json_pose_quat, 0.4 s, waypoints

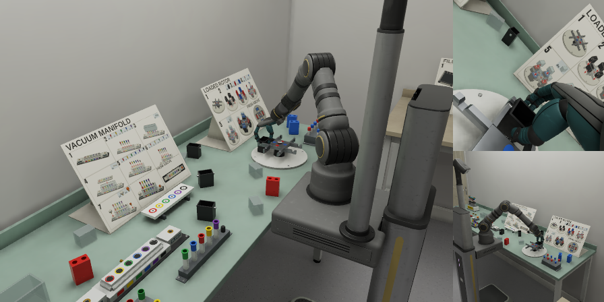R 449 -319 860, 0 0 -100, 100 0 0, 37, tips 13 14 104, 20 64 105, 6 63 105. Base. Camera -200 1023 1523, 48 -76 -43, -85 -52 -1
{"arm": {"position": [0.449, -0.319, 0.860], "rotation": [0.003, 0.708, 0.706, 0.000], "gripper": 0.037, "thumb": [0.013, 0.014, 0.104], "index": [0.020, 0.064, 0.105], "middle": [0.006, 0.063, 0.105]}, "base": [0.000, 0.000, 0.000]}

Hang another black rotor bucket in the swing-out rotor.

{"arm": {"position": [0.464, -0.307, 0.914], "rotation": [-0.001, 0.736, 0.677, 0.004]}}
